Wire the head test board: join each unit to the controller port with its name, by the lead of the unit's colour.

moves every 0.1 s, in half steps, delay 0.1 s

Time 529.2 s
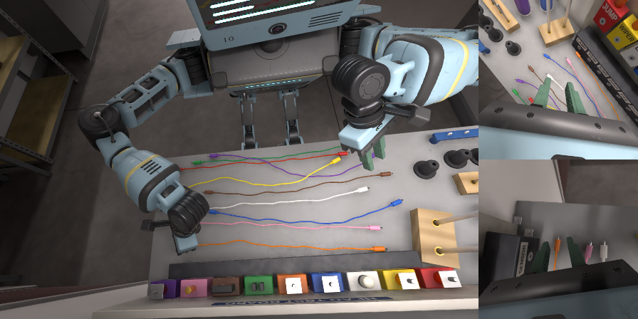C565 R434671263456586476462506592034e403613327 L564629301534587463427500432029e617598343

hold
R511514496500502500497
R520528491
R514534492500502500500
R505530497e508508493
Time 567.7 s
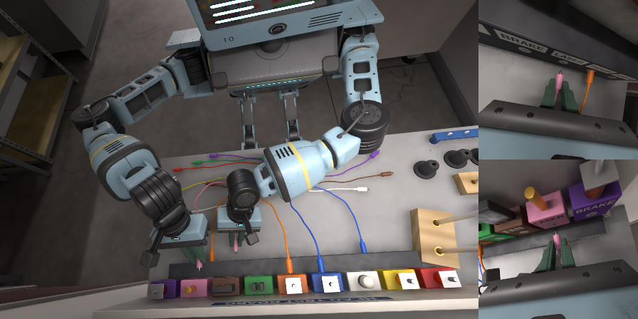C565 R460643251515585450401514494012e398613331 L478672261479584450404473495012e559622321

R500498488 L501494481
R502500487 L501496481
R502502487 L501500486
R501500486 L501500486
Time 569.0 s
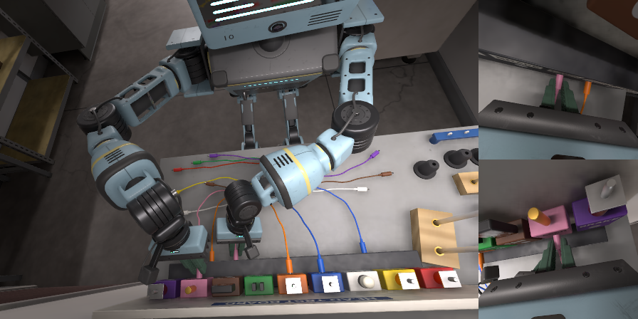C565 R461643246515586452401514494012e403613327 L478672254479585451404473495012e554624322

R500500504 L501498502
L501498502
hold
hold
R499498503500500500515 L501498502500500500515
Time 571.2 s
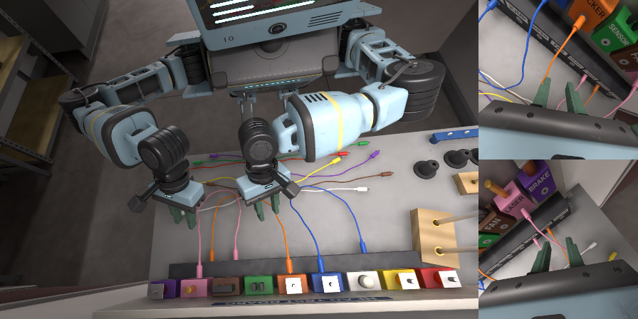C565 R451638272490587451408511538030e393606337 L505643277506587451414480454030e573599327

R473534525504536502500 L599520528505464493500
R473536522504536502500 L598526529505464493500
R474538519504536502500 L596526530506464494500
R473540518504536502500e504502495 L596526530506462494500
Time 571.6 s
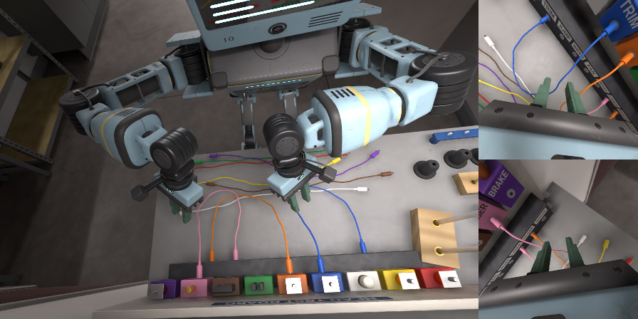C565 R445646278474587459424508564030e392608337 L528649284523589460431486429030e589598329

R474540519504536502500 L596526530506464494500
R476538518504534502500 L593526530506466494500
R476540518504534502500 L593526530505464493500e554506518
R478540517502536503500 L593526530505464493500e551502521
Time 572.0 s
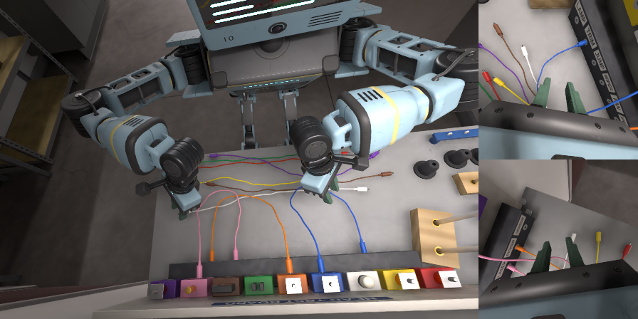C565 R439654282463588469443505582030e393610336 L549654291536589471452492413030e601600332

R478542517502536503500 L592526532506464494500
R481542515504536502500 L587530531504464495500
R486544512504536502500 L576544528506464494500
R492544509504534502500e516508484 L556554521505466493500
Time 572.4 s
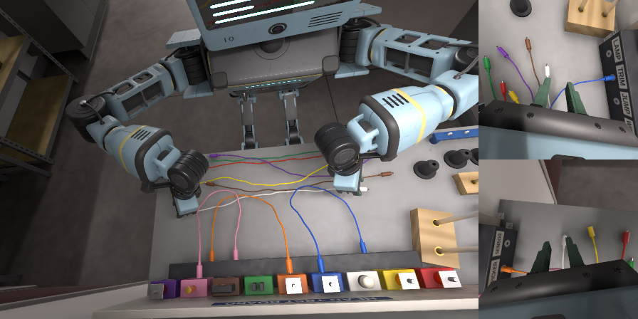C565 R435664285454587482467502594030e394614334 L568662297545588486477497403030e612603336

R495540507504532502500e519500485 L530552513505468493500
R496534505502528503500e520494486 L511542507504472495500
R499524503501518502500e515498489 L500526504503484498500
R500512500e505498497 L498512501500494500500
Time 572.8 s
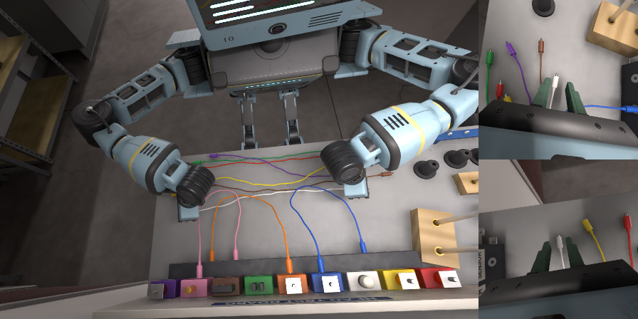C565 R435671286450586493485500599030e397613331 L572671299550587498495500400030e612607335

L500504500
L500502500
hold
hold
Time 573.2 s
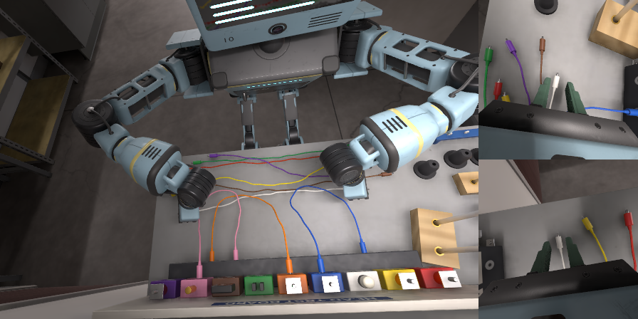C565 R435671286450587494487500599030e398613331 L572672299550587498497500400030e612608334

R500516500500502500496 L501514502502504499496
R500532500500506500500 L503528505502508499500
R500536500 L504534502
R500532500 L503530501
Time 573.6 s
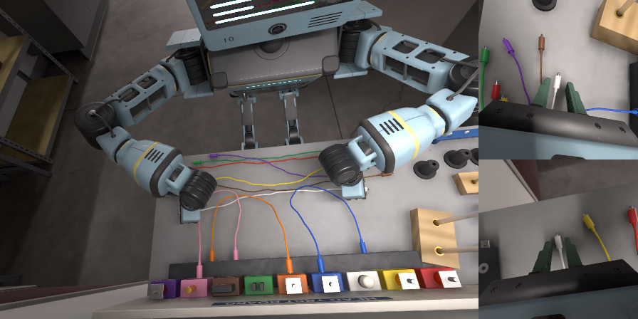C565 R435676286450587495489500599026e398615330 L572676300550587497493501400030e612610334

R501526502 L500526500
R499520503 L498520501
R498510501
L500504500
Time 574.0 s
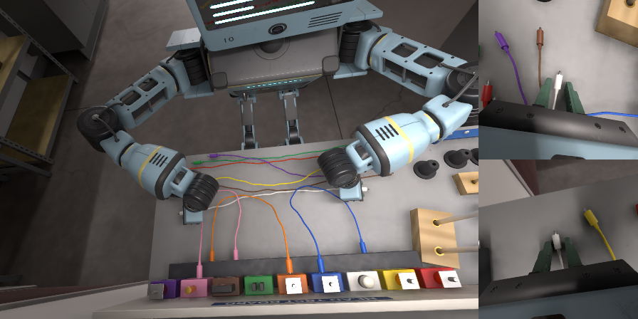C565 R435680287450587495489500599026e399617329 L572680300550586497493501400026e612613333

L500502500500500500500
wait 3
R499504498500500500475 L500502500500500500474
hold
hold
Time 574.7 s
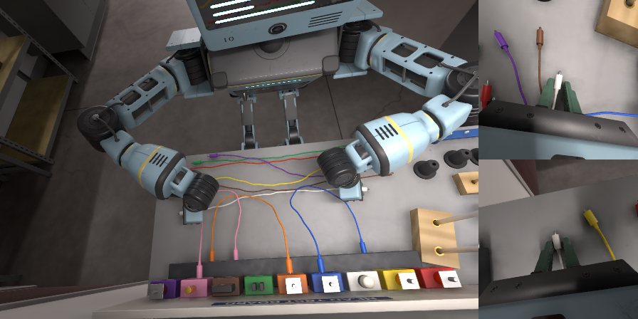C565 R435680287450587495489500599012e399617329 L572680300550586496493500400012e612613332

hold
hold
hold
R502484508498488497500 L498490504500512500500
R506460519495476496500 L494476510500526500500e507476512
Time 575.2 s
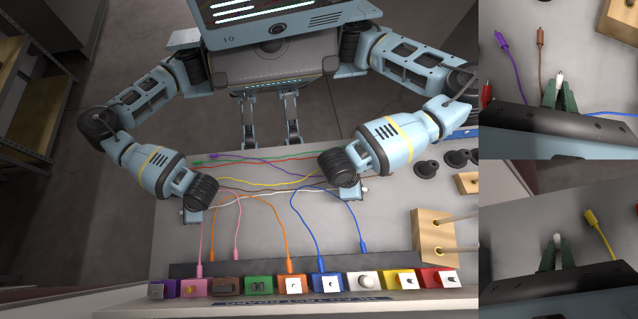C565 R435680287450587494488500599012e399617329 L572680300550586496492500400012e612613332

R512436532495470496500 L492462514500530500500
R515430542497470495500 L493460516501530502500
R520436555497470495500 L494464513503528501500
R529442566497470495500 L496464514502528499500
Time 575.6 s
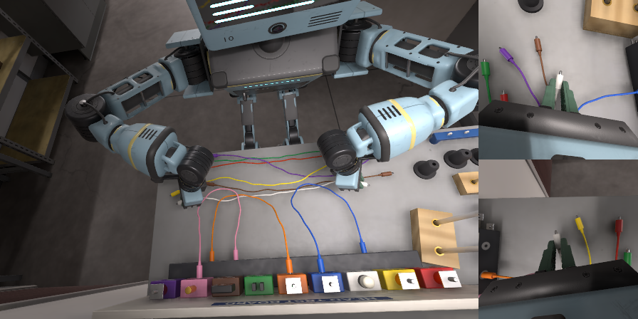C565 R438666296458588479464505593012e391611337 L570672303547587484468500405012e615607337

R543448567498472497500e497466518 L497462515500530500500
R560452560498472497500e515462503 L501464518500530500500
R581458537497470495500e538460485 L505468520500530500500
R593466514497470495500e555464471 L510470517500528500500
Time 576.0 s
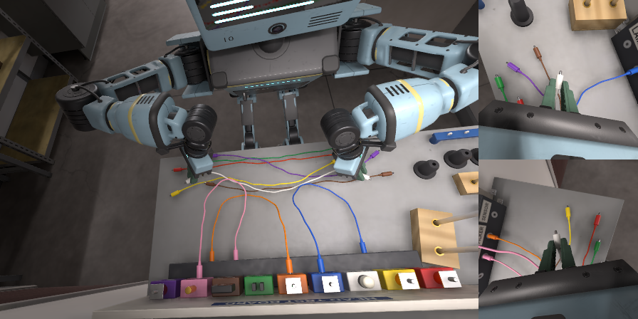C565 R448656308465588469447508584012e391606339 L570665306544586475450500414012e618604340

R601472495497472495500e567468464 L516474507501528502500
R605474486497470495500e571472464 L520478495503530501500
R606476483495470496500e571476466 L519490480502530499500
R603478483495470496500e568482470 L514500464500528500500
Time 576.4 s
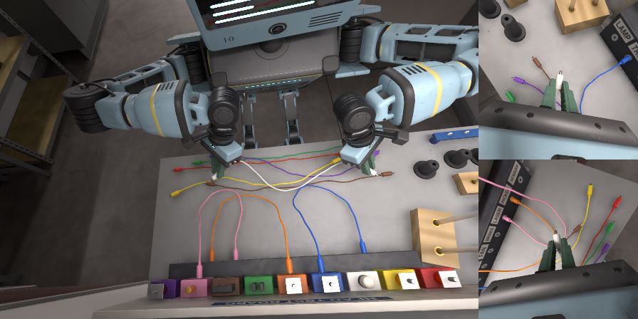C565 R473649306477588459428513568012e409597331 L574659306536587465430500429012e627603348

R602478481496470493500e568486475 L511508459500530500500
R602476481496470493500 L510508457501530502500
R603478475494470494500 L508510458501530502500e522526510
R602480469494470494500 L507510459498530501500e522540506
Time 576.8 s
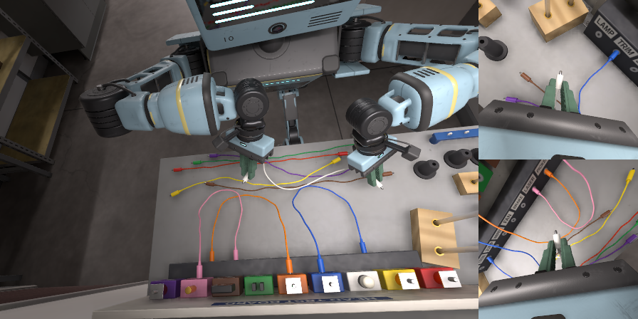C565 R492645302489588454417517553012e420595327 L576661298528587459417501444012e631606350

R600484461495470496500 L506510458498530501500
R594488455495470496500 L505512460500530500500
R591490446494470494500 L507512459500530500500
R587492439494470494500 L505512460501530502500
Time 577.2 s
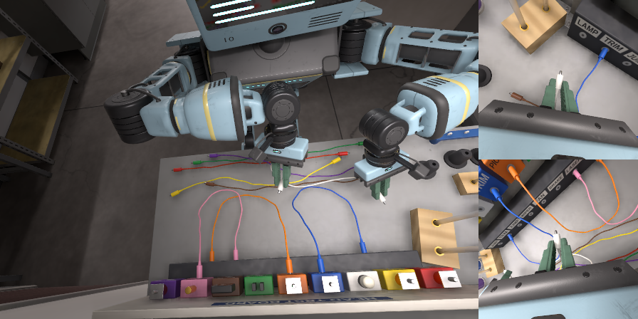C565 R516641292504586450407522530012e437597321 L578664288517587453406500466012e635613352

R584496433494470494500e546518488 L504510459501530502500
R580500431494470494500 L505512460500530500500
R577502428494470494500 L505512460500528500500
R574502428494470494500 L505514460500526500500
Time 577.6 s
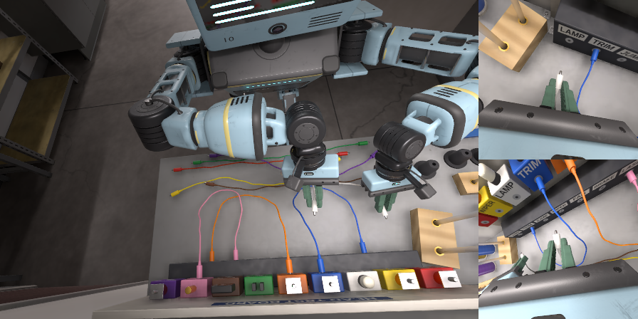C565 R532641279517585450404525510012e446600319 L579666281507587451401500486012e637616353

R561502433495478496500 L506516458
R544502440498486497500 L506518458498506501500
R529504442499492498500 L503520457e484504479
R516506443 L503522461500500500500
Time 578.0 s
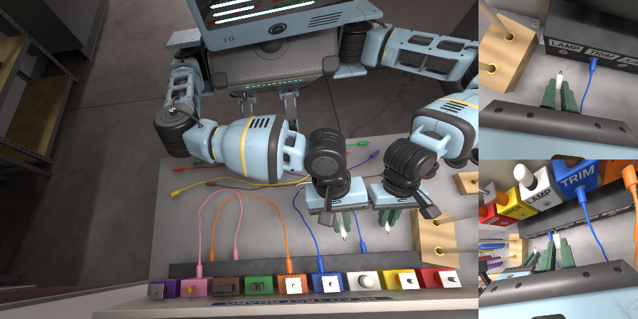C565 R544641266526583451404528496012e457606318 L580669271502587450400500495012e636619351

R508506454 L502516471
R502504467 L500508484
R501502481 L499502491
R500500488 L500500493
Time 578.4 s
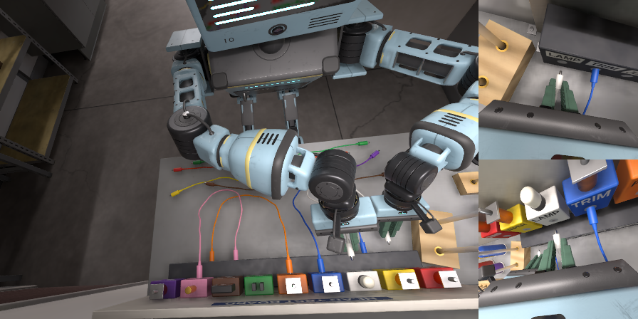C565 R545643256527583451404528495012e463610318 L581672266503587450400500495012e633620348

hold
hold
hold
R501502490 L501500490
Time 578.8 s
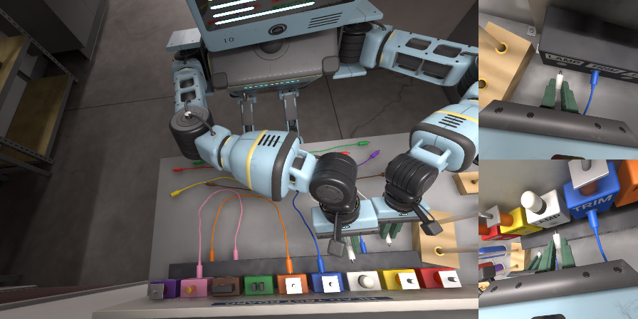C565 R546643256527583451404528495012e464610318 L581672265503587450400500495012e633620347

R502504480 L502498480
R502504480 L502498480
R501500486 L501500486
R502498487497500499500 L501500486
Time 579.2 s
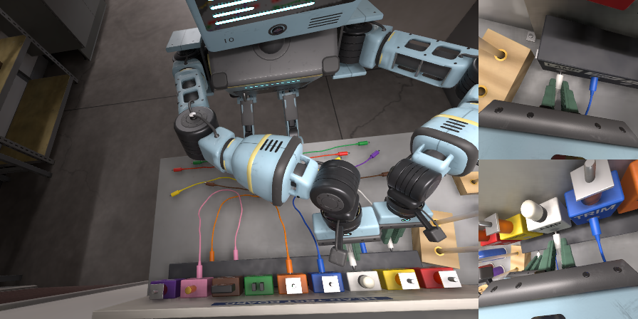C565 R546643252527583452404528495012e466611318 L581672262503587450400500495012e632620346

R502500483 L501500481
R500502472 L502502471
R502502467 L501504465
R500502472 L502502471
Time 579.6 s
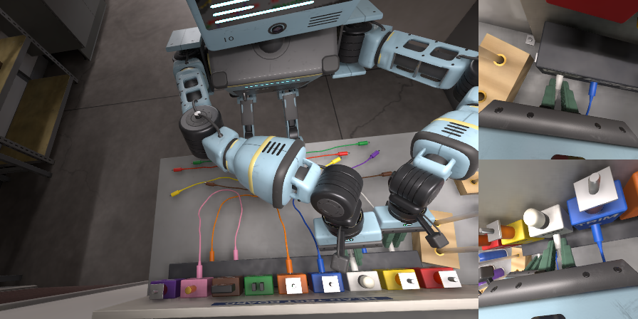C565 R546643250527584452404528495012e469612318 L581672260503588452400500495012e630620344

L502504471
hold
hold
R500502488 L500502488
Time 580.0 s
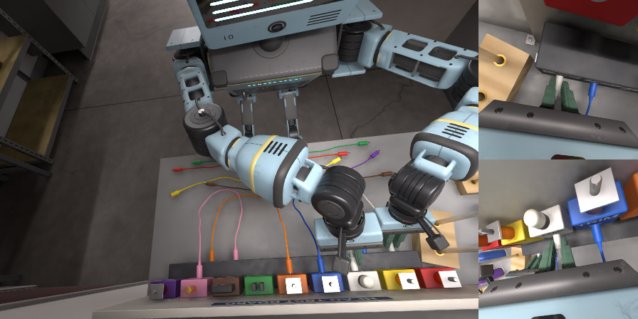C565 R546643250526584453404527495012e471612319 L581672259503588453400501494012e629620343

R498500501 L501502502
R498500504 L499500503
L499500503
hold
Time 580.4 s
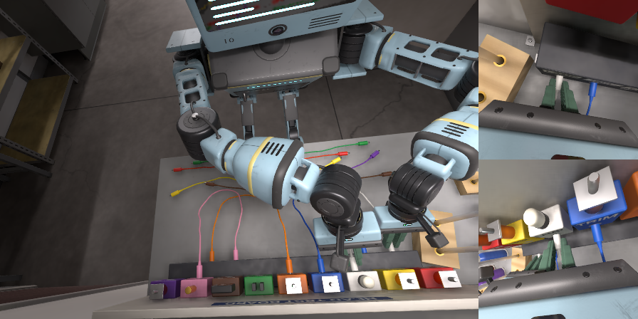C565 R546643250527583451404528495012e467612318 L581672259503587450400500495012e631620344

hold
R499500503501500502515 L498500501500500500515
hold
L499500503
hold
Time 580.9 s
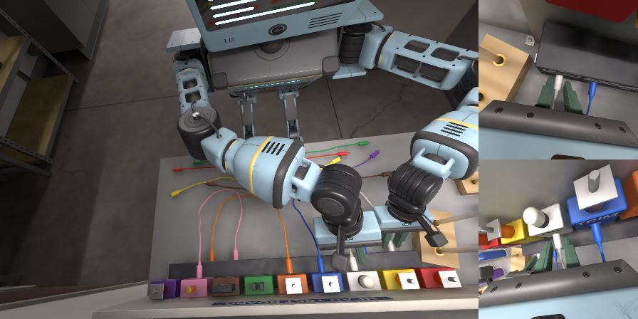C565 R546643250527583451404528495027e468612318 L581672260503587450400500495026e631620345

hold
hold
R496488516 L499486522
R490478535500500500503 L499472542500500500503e519480526
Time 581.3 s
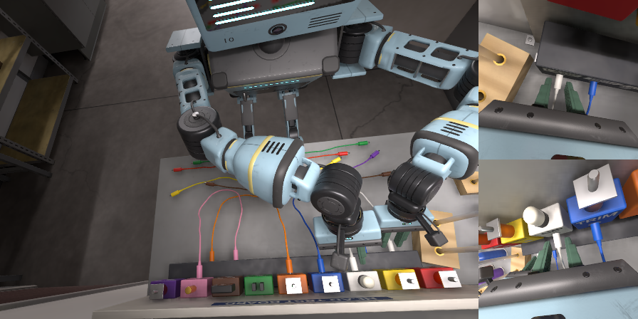C565 R546642252527583451404528495027e467611318 L581671261503587450400500495027e632620346

R479472549 L495460551500496500500
R469474555502502499500 L491458549500488500500
R450480554503510501500 L491462540500476500500
R433486552505520504500 L495466531500468500500
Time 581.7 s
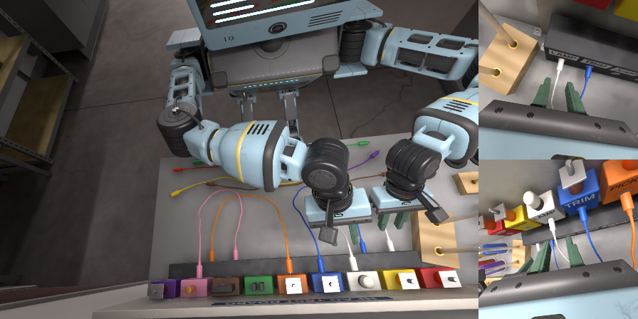C565 R541637262526583451404528496030e459606318 L580663271506586450401500489030e634616350

R423492551503524505500 L493468527500464500500
R419496548503524505500 L489470529500464500500
R415502544506524506500e436476513 L487476533499462498500
R413506541506524506500 L486482536501462497500
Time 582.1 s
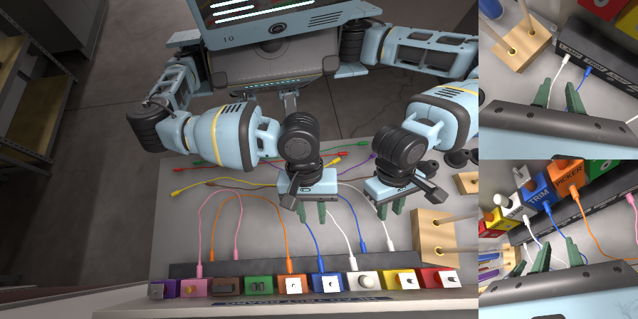C565 R524635272515584448404525513030e444601319 L578657277518586453407499463030e631611348

R410514536506524506500 L485488538502462499500e473474485
R408520529506524506500 L485492538500464500500
R409524527506522506500 L485498538500464500500
R408526525503524505500 L484502541500462500500
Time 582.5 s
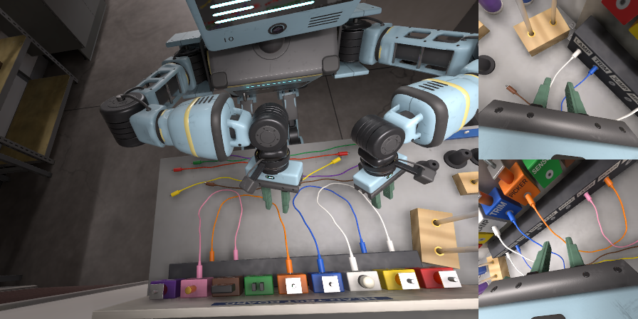C565 R503639281501587450407520532030e427599323 L574655287532587462423500436030e624606344

R408526525503524505500 L483504542499462498500
R411524526506522506500 L482506540499464498500
R411524526506524506500e444502523 L483506539500464500500
R410526524503524505500 L484506541500462500500
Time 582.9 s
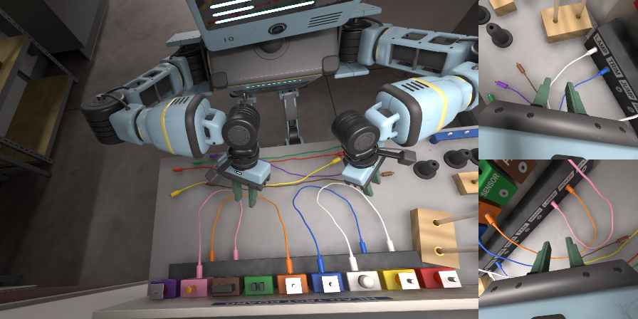C565 R485644285491588453413516546030e417600325 L570656295540586470441500419030e620604341

R411524526503524505500 L483506542500462500500
R409526527506524506500 L483508542500462500500e474490487
R409526527506524506500 L483508542500462500500e472488488
R411524526503522505500 L483506542500464500500
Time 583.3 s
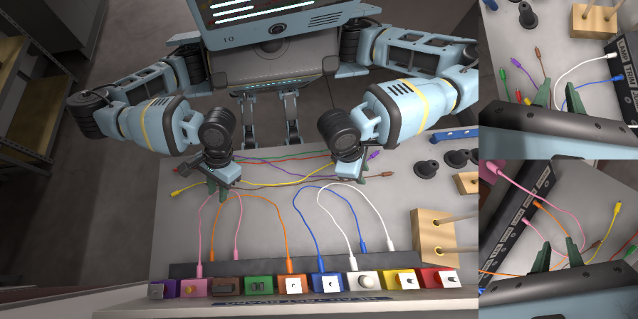C565 R466650291480588458422512562030e404602331 L567657304547587483466500406030e614602338

R411524526503524505500 L480506541500464500500
R411524526503524505500 L480508541500464500500
R411524526504524507500e449518540 L482510540500462500500
R411526526504524507500 L482512540500462500500
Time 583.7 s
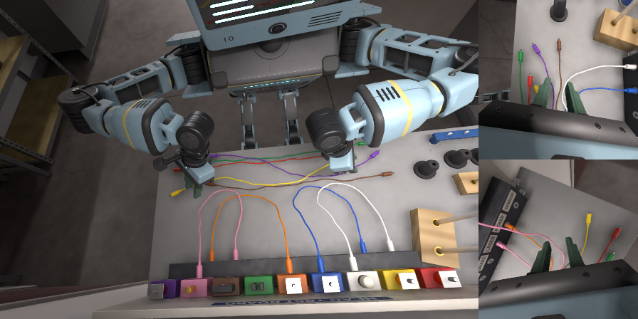C565 R444656297468588465435507576030e389608341 L562659314550587498496500400030e608601335

R415528525503524505500 L482516540500462500500
R423534523503522505500 L482520538500464500500
R442546519505522504500 L486528529500464500500
R462554515505522504500 L492536518500464500500e493510492
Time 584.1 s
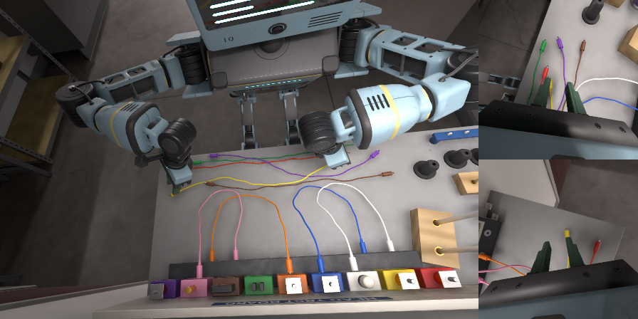C565 R429662302461588472447503585030e381613348 L559663321549587510521500402030e606602333

R481548506503520505500 L496538509500464500500
R495534503503516505500 L499532505500470500500
R500518500501510502500 L499524503500482500500
R500510500 L498514501
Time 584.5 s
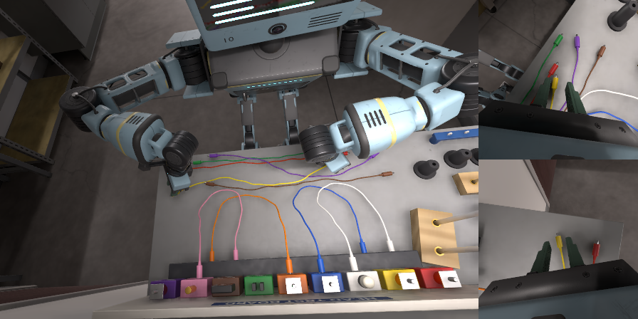C565 R425671304454587480459500591030e381617347 L558670323545587522544500410030e605605332

hold
hold
hold
R502516499500500500496e502500496 L498516501500498500494
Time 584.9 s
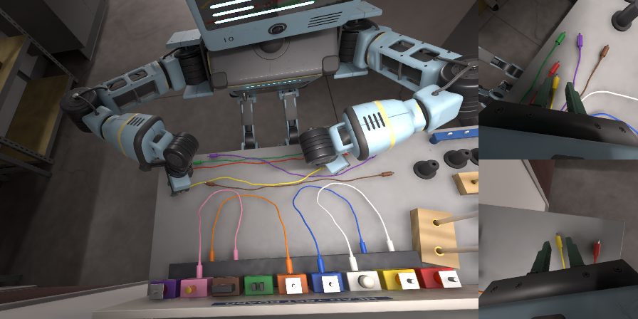C565 R425672304455587480460500592030e381618346 L557671323545587522545500410030e605606331

R502530499e504500495 L496532500500494500500
R500534500501498502500e503508494 L495536499
R500530500 L497532499
R500524500 L500524500
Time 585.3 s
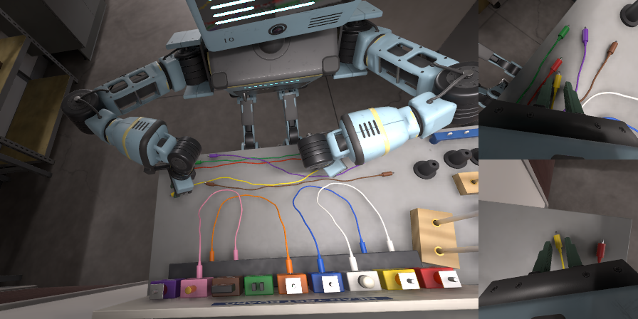C565 R425677303454587480460499591026e381619345 L557677323544587524547500412024e604609330

R501520502 L501520502
R501510502 L500510500
R500504500 L500504500
hold
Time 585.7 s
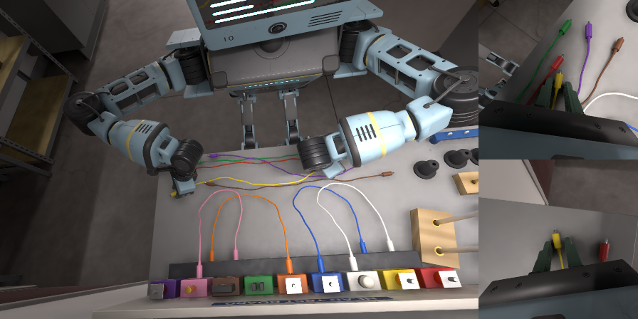C565 R425680303454586480460500591026e381620345 L557681323544587524547500412023e604611329

R500504500500500500500
hold
R500504500500500500474 L500502500500500500477
hold
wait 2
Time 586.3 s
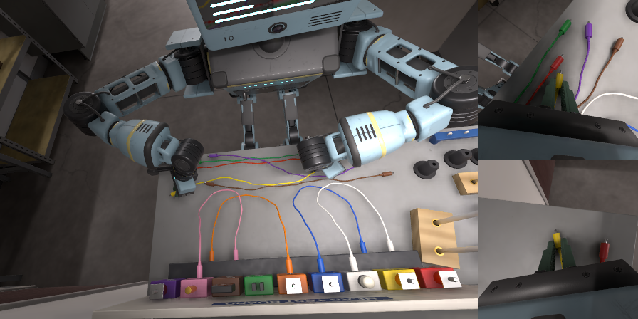C565 R426680304453586480460500591012e382620344 L557681323544587523547500412012e604611329

hold
hold
R503486498501492497500 L496484498501516502500
R507464496501482497500 L495464496501530502500
R512444498500478500500 L494454494500536500500
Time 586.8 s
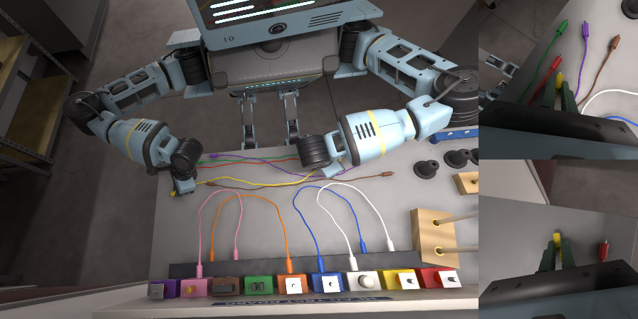C565 R426678303455587478456500590012e381620345 L556678323545587520540501408012e604611329

R523436496498478501500 L496452493499536498500
R539440492498478501500e516466491 L498454489500536500500
R554448490500478500500e529462479 L500454484500536500500
R569454488500476500500e539464468 L502454480502538499500
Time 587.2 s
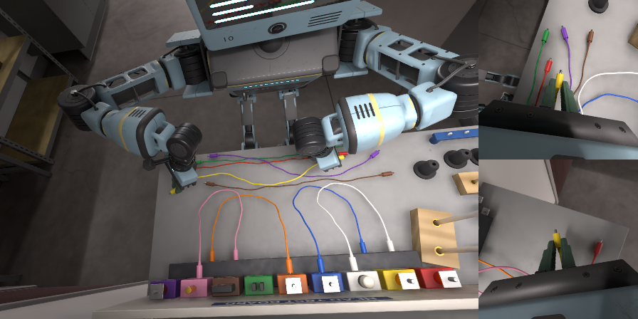C565 R432666302459586470441500581012e382615346 L556668321549587507514500401012e603605331

R575462487500478500500e550464462 L503456477500536500500
R579466485500478500500 L505458476500536500500
R579468485500478500500 L507458473500536500500e512478516
R580468487500478500500 L508460470500536500500
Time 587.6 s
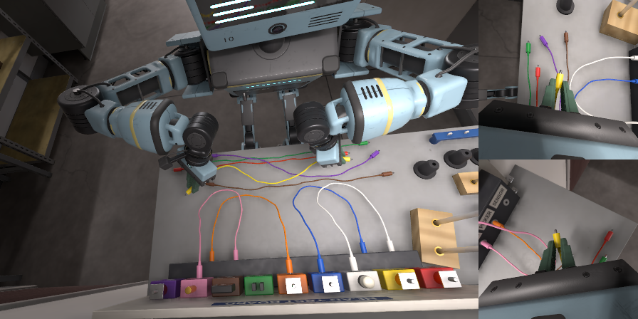C565 R449657299465586464428500570012e392607338 L556658316549587493485500401012e604601333

R580468487500478500500 L508460470500536500500
R581470484499478498500 L508464470502536499500
R582472483499476498500e558476476 L507464468500536500500
R582476483500476500500e561478477 L507466464500536500500
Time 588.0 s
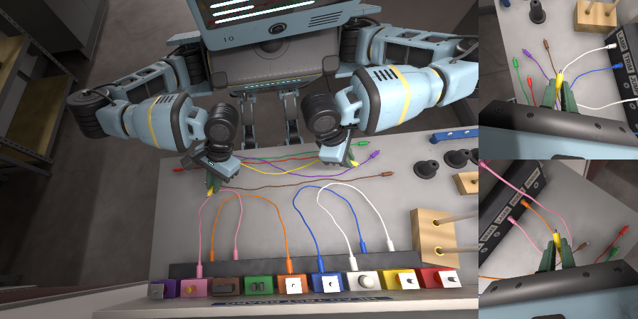C565 R466650296472586458418501557012e405602331 L558650310546587480459500409012e608598337

R584478482500478500500e559482478 L508468461500536500500
R585484479499478498500e559490478 L508474458500536500500
R584490477499478498500e561494479 L507478457501538502500
R585494475500476500500e562496480 L505482453501538502500
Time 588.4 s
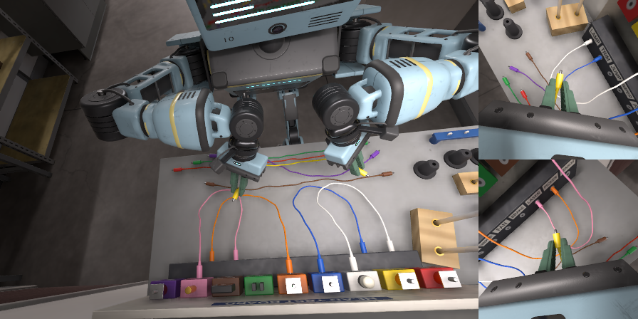C565 R487646291480587454408501540012e422597325 L560643300537587467433500426012e614598340

R582500474500478500500 L507486452500536500500
R582508474499478498500 L507492452500536500500
R583514471499476498500 L504494451500536500500
R579520469497476499500 L504496451500538500500
